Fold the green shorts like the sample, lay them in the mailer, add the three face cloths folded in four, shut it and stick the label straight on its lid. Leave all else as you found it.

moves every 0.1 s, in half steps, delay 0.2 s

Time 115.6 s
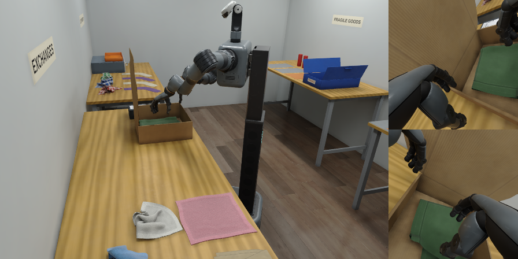C524 R467659714500600500400501508059t517509624i527584625m506584624r484585621e530638789 L452659668500600500594500466060t516492623i527415625m506415625r484415621e513566589

R507500469500526500500 L515500468500490498500e515460507
R506500475502520500500 L514500475500492498500e505458512
R503500488 Le501478508
R500500498500502500500 L502502500500500500500
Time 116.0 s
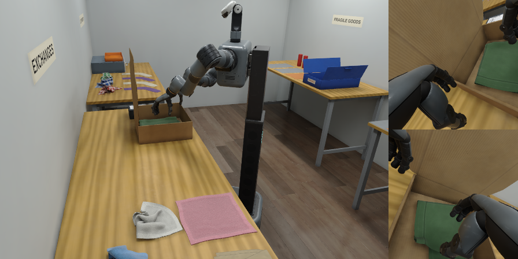C524 R468659708500600500403500526059t517509624i527584625m506584624r484585621e528639779 L454659661500600500596499472060t516492623i527415625m506415625r484415621e516559590

hold
hold
hold
R502500500 B500500497
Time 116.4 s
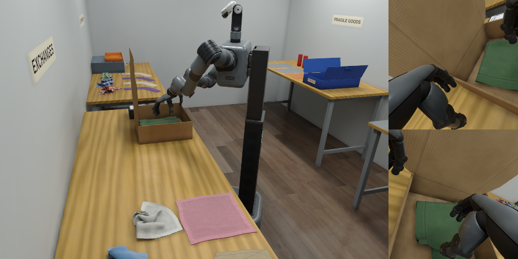C524 R468659708500600500404500528059t517509624i527584625m506584624r484585621e528640778 L455659661500600500596499473060t516492623i527415625m506415625r484415621e516558591

B500500491
B500500482
B500500472
R500500504 L498500504 B500500464
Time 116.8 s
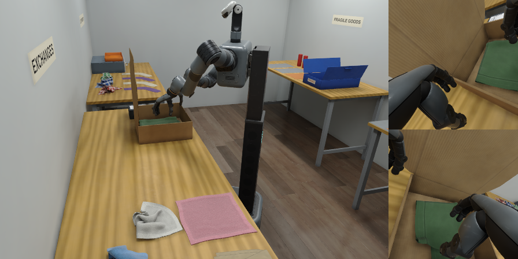C524 R469659709500600500404500529059t517509624i527584625m506584624r484585621e530640779 L454659662500600500596500471060t516492623i527415625m506415625r484415621e513558592

B500500456
B500500449
B500500443
R500500502 B500500437
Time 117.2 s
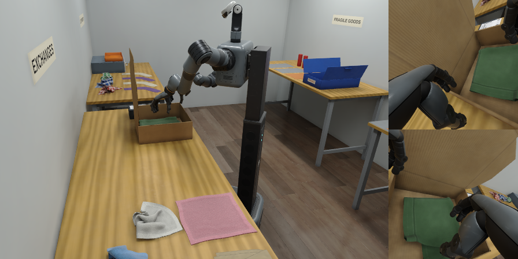C524 R470659722501600500408500540059t517509624i527584625m506584624r484585621e540640784 L450659677500600500592499461060t516492623i527415625m506415625r484415621e499559601

B500500432
B500500427
B500500424
L502500502 B500500421
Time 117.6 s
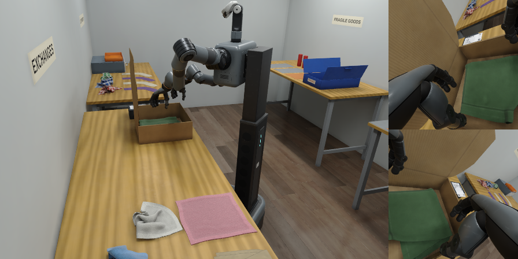C524 R475659741501600500418500557059t517509624i527584625m506584624r484585621e557640789 L447659701500600500582499443060t516492623i527415625m506415625r484415621e479559618

B500500419
B500500418
B500500418
B500500420
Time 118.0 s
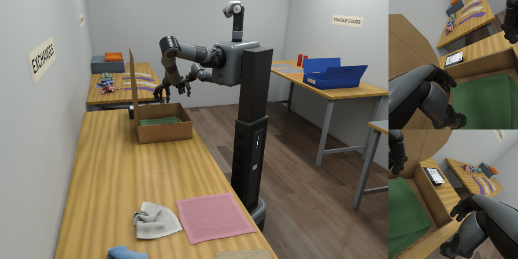C524 R487659764501600500434500575059t517509624i527584625m506584624r484585621e578640790 L450660732500600499566499425060t516492623i527415625m506415625r484415621e461560642

B500500423
L500498500 B500500426
B500500430
B500500435
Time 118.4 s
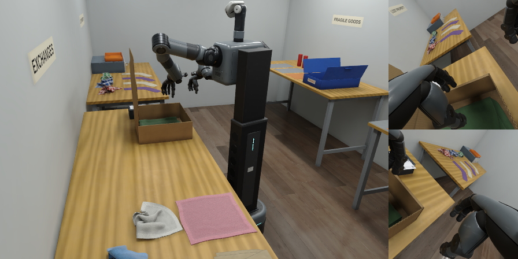C524 R504659782501600500454500589059t517509624i527584625m506584624r484585621e599640787 L461659760500600499546499411060t516492623i527415625m506415625r484415621e450559670

B500500441
L500500498 B500500447
B500500455
B500500463
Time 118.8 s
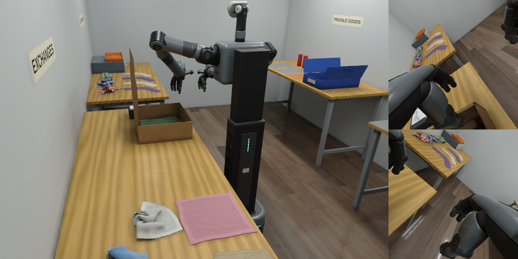C524 R521659794500600500472500596059t517509624i527584625m506584624r484585621e614640780 L474659781500600499528499404060t516492623i527415625m506415625r484415621e446559694

B500500471
R498498498 B500500479
L498500498 B500500488
B499500496
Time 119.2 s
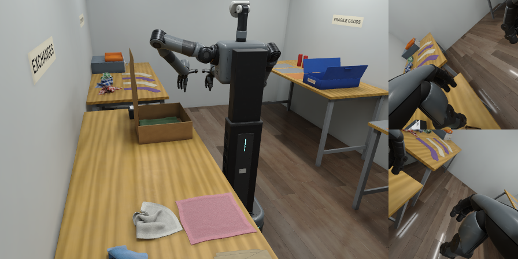C524 R531659799500600500483500599059t517509624i527584625m506584624r484585621e621640776 L483659791500600499518499402060t516492623i527415625m506415625r484415621e446559706

B495500500
B488500501
B479500501
B471500501
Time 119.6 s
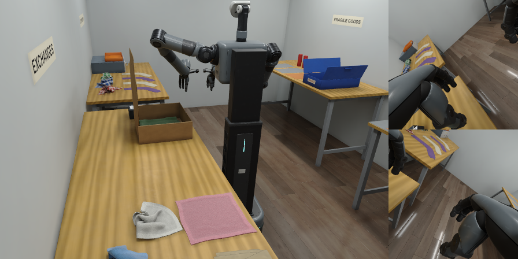C524 R532660799501600499484501599059t517509624i527584625m506584624r484585621e621640773 L484660791500600499516499401060t516492623i527415625m506415625r484415621e446559704

B464500501
B458500500
B452500500
R500500498 B447500500
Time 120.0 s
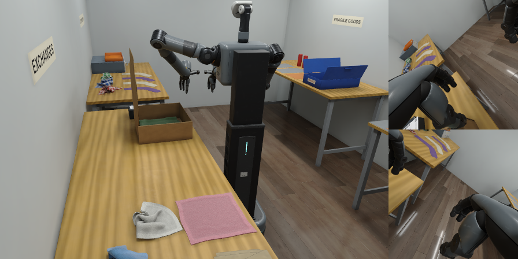C524 R534659785501600500484500599059t517509624i527584625m506584624r484585621e624640758 L486659777500600499517499401060t516492623i527415625m506415625r484415621e449559689

B442500500
B437500500
B434500500
B432500500
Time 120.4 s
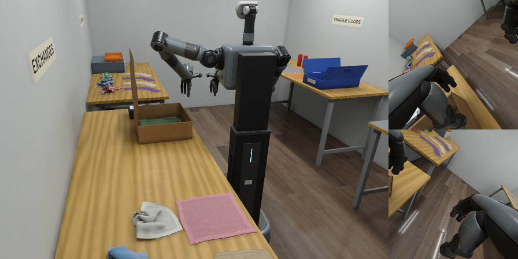C524 R538660761501600500484501599059t517509624i527584625m506584624r484585621e628640733 L490660753500600499517499401060t516492623i527415625m506415625r484415621e453559664

B431500500
L500500500 B430500501
B430500501
B432500500
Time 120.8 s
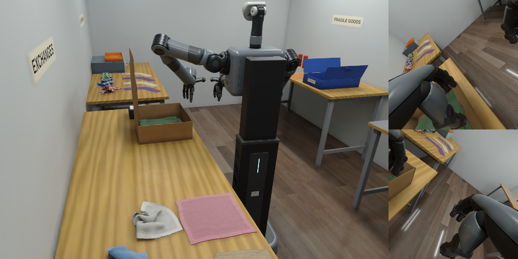C524 R543659730501600500484500599059t517509624i527584625m506584624r484585621e633640703 L495659723500600499517499401060t516492623i527415625m506415625r484415621e458559634

B434500500
B437500500
B441500500
B446500500
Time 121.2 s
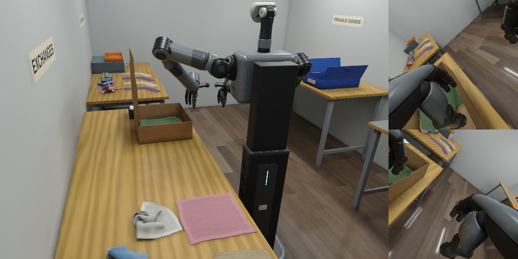C524 R547659700500600500484500599059t517509624i527584625m506584624r484585621e637640674 L499659693500600500517500401060t516492623i527415625m506415625r484415621e462558605

B451500500
B457500500
B463500500
B471500501
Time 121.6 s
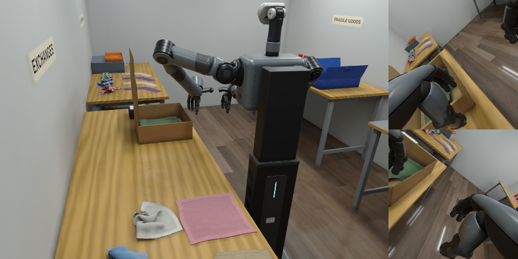C524 R551659677500600500484500599059t517509624i527584625m506584624r484585621e641640652 L503659670500600500517500401060t516492623i527415625m506415625r484415621e466558583

B478500501
B486500500
B494500500
B499500502
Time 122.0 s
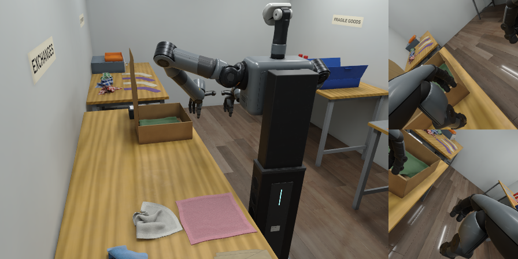C524 R553659665500600500484500599059t517509624i527584625m506584624r484585621e642640642 L505659658500600500517500401060t516492623i527415625m506415625r484415621e468558572

B500500507
B500500515
B500500523
B500500529
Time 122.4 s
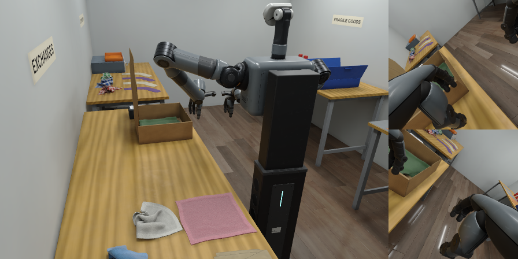C524 R552660665500600500483500599059t517509624i527584625m506584624r484585621e641640643 L504660657500600499518499402060t516492623i527415625m506415625r484415621e468558570

L498500496 B500500534
R498500500 B500500539
B500500545
B500500551
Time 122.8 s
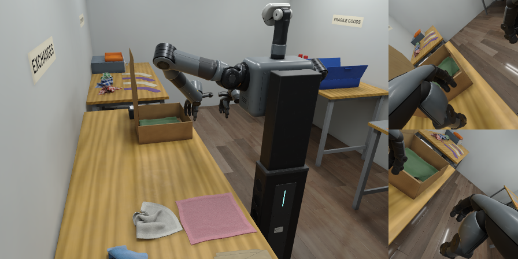C524 R543659660501600500474500596059t517509624i527584625m506584624r484585621e633640647 L496659647500600499527500404060t516492623i527415625m506415625r484415621e468558557

B500500556
B500500560
R500500498 B500500564
B500500569
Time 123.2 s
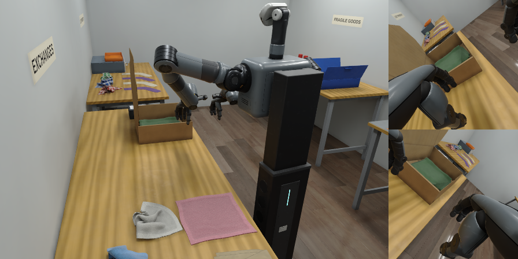C524 R529659651501600500459500591059t517509624i527584625m506584624r484585621e620640652 L485659631500600499542499409060t516492623i527415625m506415625r484415621e472558536

B500500573
L500498498 B500500576
B500500578
B500500581
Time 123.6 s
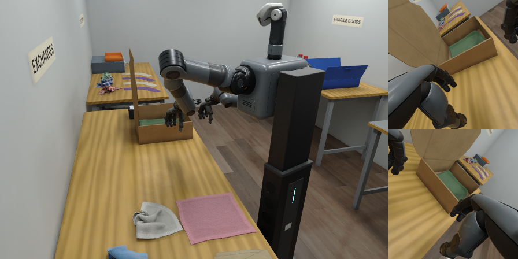C524 R513659635501600500440500580059t517509624i527584625m506584624r484585621e601640656 L475659606500600499560499420060t516492623i527415625m506415625r484415621e483557511

L502500500 B500500583
B500500584
B500500584
B500500584
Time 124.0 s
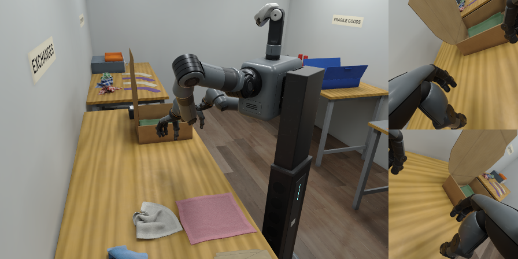C524 R500659613501600500422500563059t517509624i527584625m506584624r484585621e579640655 L469659575500600499578499438060t516492623i527415625m506415625r484415621e501557485

B500500584
B500500584
B500500582
B500500580
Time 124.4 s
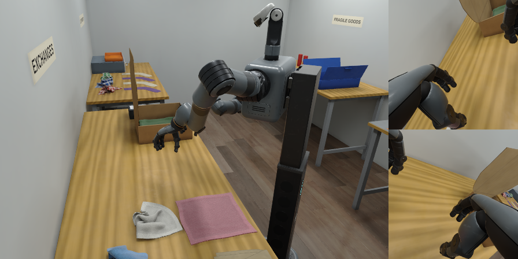C524 R492659588501600500409500541059t517509624i527584625m506584624r484585621e558640649 L472659543501600500591499460060t516492623i527415625m506415625r484415621e526557464

B500500578
B500500575
B500500571
B500500567
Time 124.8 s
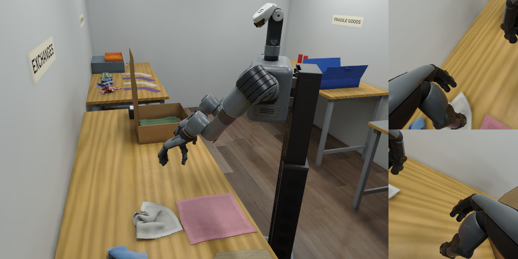C524 R490659563500600500402500518059t517509624i527584625m506584624r484585621e541640638 L482659515501600500599499483060t516492623i527415625m506415625r484415621e553557451

B500500563
B500500559
B500500554
B500500549
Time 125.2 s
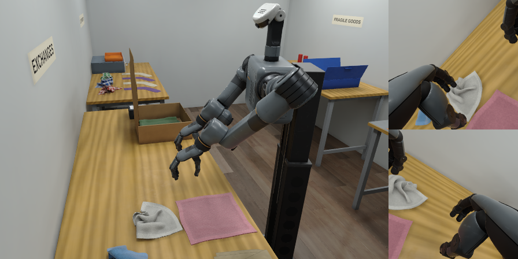C524 R494659542500600501400500498059t517509624i527584625m506584624r484585621e528640626 L495659493501600500600499503060t516492623i527415625m506415625r484415621e577557445

B500500543
L498500502 B500500537
B500500530
B500500524
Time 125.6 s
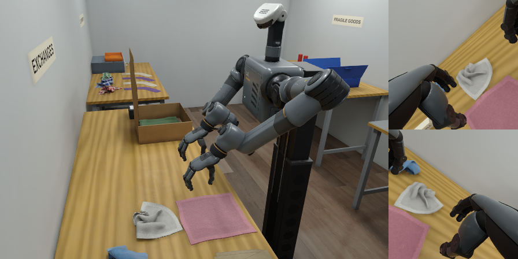C524 R499659528500600501401500483059t517509624i527584625m506584624r484585621e521640616 L508659480501600500598499518060t516492623i527415625m506415625r484415621e594558444

R498500502 B500500518
B500500513
L498500502
hold
